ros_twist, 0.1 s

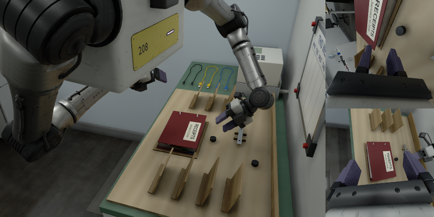R -92 275 285, 20 81 -55, 88 10 47, 94. L 165 359 121, -70 -26 -67, 64 18 -74, 34. Base. Camera 364 -507 721, -40 75 -52, 89 46 -2

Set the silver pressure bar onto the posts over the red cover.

right_twist: {linear: {x: 0.000, y: 0.000, z: 0.000}, angular: {x: 0.00, y: 0.00, z: 0.00}}
right_gripper: {position: 0.094}
left_twist: {linear: {x: 0.054, y: 0.128, z: 0.000}, angular: {x: 0.26, y: -0.65, z: -0.18}}
left_gripper: {position: 0.034}
cmd_vel: {linear: {x: 0.000, y: 0.000}, angular: {z: 0.00}}
